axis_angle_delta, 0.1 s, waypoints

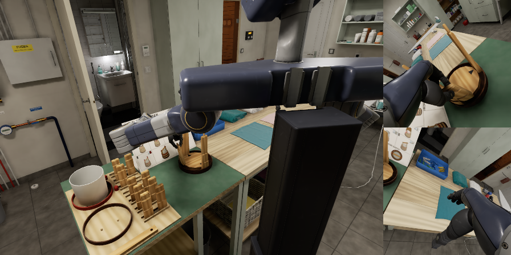R 500 -200 1232, 0 0 -100, 95 30 0, 96, tips 15 -12 123, 21 106 124, 4 106 125, -13 107 122, -28 104 102. L 519 290 1040, 8 -20 -98, -37 91 -21, 2, tips 15 -34 125, 17 -56 126, 6 -45 63, -10 -43 56, -22 -42 51. Base. Camera -482 280 1645, 89 -6 -45, -9 -100 -4

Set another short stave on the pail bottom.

right position: 0.0 0.0 0.0; rotation: -0.31 -0.93 0.21 0.6
left position: 0.1 0.0 -0.4; rotation: 0.26 -0.68 0.68 0.1; gripper: 0.0; thumb: 0.2 -0.9 -0.2; index: 0.1 1.0 -0.3; ring: 0.0 0.0 0.0; little: 0.1 0.1 0.1
base: 0.0 0.0 0.0
